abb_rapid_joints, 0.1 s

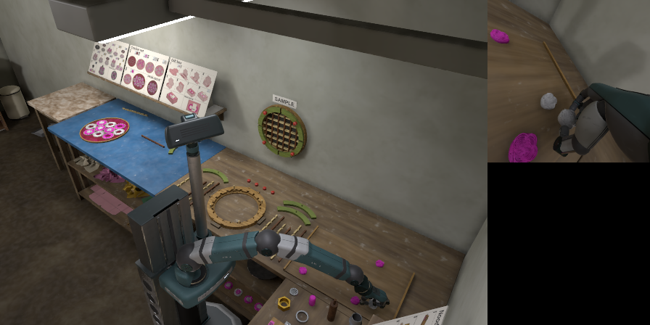R joints -32 60 57 26 0, 694 417 38, 0 0 -100, 85 53 0, 20, tips 17 22 106, 17 70 107, 7 43 69. Torso joints 514. Base. Camera 844 -558 1393, -53 61 -59, 76 65 -1
MoveAbsJ [-32.2,59.9,57.3,25.6,-0.1], vmax, fine, tool0;
g_MoveTo 20.1;
Set_thumb [16.8,21.8,106.4];
Set_index [17.0,70.2,107.5];
Set_middle [6.5,43.5,68.7];
Set_torso [514.1];
Set_base [0.0,0.0,0.0];

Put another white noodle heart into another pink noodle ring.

MoveAbsJ [-34.6,52.0,68.7,22.3,-0.2], vmax, fine, tool0;
g_MoveTo 4.9;
Set_thumb [17.6,26.8,105.3];
Set_index [17.9,64.7,105.9];
Set_middle [6.5,43.5,66.5];
Set_base [0.1,0.0,0.0];
